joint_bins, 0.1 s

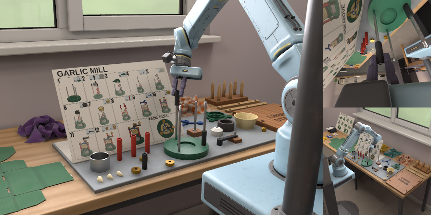R joints 7 40 6 95 -1 78 17, 546 46 959, -30 39 -87, -79 -61 0, 14. Torso joints 531. Base. Camera -412 693 1252, 81 -50 -29, -52 -85 1

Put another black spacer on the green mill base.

128 133 128 129 131 120 128 39 128 128 128 128
